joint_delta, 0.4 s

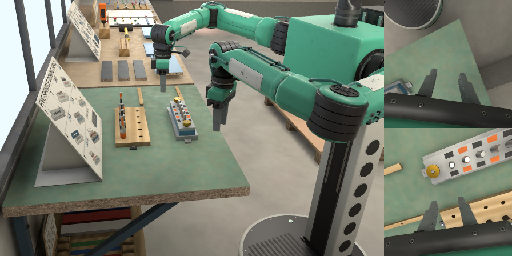R joints 101 74 -102 111 -88 88 60, 506 -424 125, -1 0 -100, 39 92 0, 39. L joints 95 25 -87 109 95 -93 -145, 501 32 175, 1 0 -100, 76 65 0, 42. Torso joints 620. Base. Camera 1014 911 675, -39 -80 -46, -91 42 4

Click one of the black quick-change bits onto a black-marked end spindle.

R491465514449502503309497 L494506495504494502497500 B500500500
